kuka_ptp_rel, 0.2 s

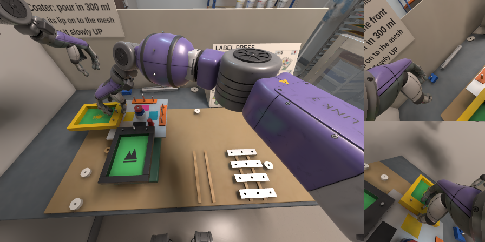R joints 117 -7 -92 58 110 -52 -35, 517 232 135, 2 5 -100, -3 100 5, 34, tips 16 24 124, 24 73 125, 7 72 126, -10 43 56. L joints 140 52 -111 69 104 -53 -1, 660 338 230, 0 0 -100, -96 26 0, 38, tips 15 -20 125, 24 -74 125, 6 -74 126, -10 -41 66. Torso joints 389. Base. Head -3 50. Camera 177 -3 464, 65 -3 -76, -4 -100 0

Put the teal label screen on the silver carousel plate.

R: PTP_REL {A1 2.47, A2 3.41, A3 0.12, A4 4.41, A5 -0.78, A6 -0.33, A7 5.35}
R: GRIP(38.7)
R: SET_thumb({thumb_x -0.1, thumb_y -4.1, thumb_z 0.0})
R: SET_index({index_x 0.0, index_y 1.3, index_z 0.0})
R: SET_middle({middle_x 0.0, middle_y 1.9, middle_z 0.0})
R: SET_ring({ring_x 0.0, ring_y -2.0, ring_z 6.1})
L: PTP_REL {A1 -0.02, A2 -0.09, A3 0.00, A4 -0.07, A5 0.00, A6 0.00, A7 0.02}
L: GRIP(38.5)
